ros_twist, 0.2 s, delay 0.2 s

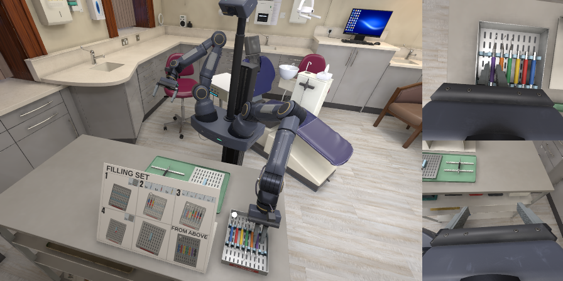R 297 -301 234, 74 20 -64, 38 -91 15, 110. L 605 547 36, 40 18 -90, 41 -91 0, 14. Base. Camera 1024 601 758, -65 -47 -60, -61 79 5

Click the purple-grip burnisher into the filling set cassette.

right_twist: {linear: {x: 0.000, y: 0.000, z: 0.000}, angular: {x: 0.00, y: 0.00, z: 0.00}}
right_gripper: {position: 0.110}
left_twist: {linear: {x: 0.000, y: 0.000, z: 0.000}, angular: {x: 0.00, y: 0.00, z: 0.00}}
left_gripper: {position: 0.000}
cmd_vel: {linear: {x: 0.000, y: 0.000}, angular: {z: 0.00}}
